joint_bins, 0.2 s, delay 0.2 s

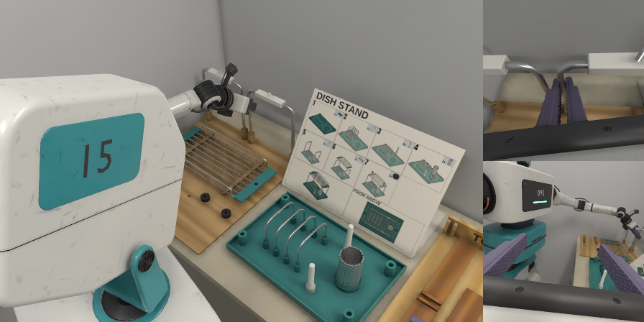R joints 28 54 -3 92 -31 106 -63, 340 -246 326, -34 94 -7, 94 34 -2, 128. L joints 65 64 -63 69 -129 45 36, 679 592 152, 72 29 -63, 38 -93 0, 9. Torso joints 372. Base. Camera 29 -368 990, 39 62 -68, 81 -58 -7

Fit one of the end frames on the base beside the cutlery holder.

128 128 128 128 128 128 128 255 134 128 131 129 131 136 123 0 128 128 128 128
